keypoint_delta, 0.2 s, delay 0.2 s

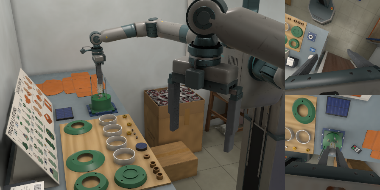R -269 584 1674, 1 100 0, -30 0 95, 27. L 121 331 577, 0 100 0, 75 0 -66, 128. Base. Camera 770, -1 38 93, 100 2 0

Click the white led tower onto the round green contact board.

R500505499498500510504500491 L500500500500500500500500500 B500500500
